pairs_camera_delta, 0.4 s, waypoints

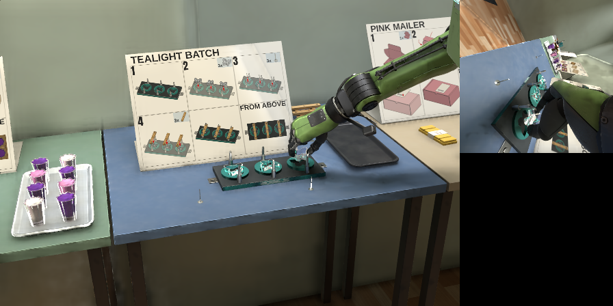R 178 -3 1360, -11 54 83, -97 14 -21, 14, tips 15 27 125, 15 69 126, 7 43 68, -10 41 61. Base. Camera 648, -3 -90 -44

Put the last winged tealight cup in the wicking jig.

position x=+0 y=+6 z=+2 rotation rx=-0.3 ry=+0.0 rz=+0.0 grip=-14 thumb thumb_x=+0 thumb_y=+5 thumb_z=-1 index index_x=+1 index_y=-5 index_z=-1 middle middle_x=+0 middle_y=+0 middle_z=+1 ring ring_x=+0 ring_y=+0 ring_z=+0 | base forward=+0 left=+0 turn_left=+0.0
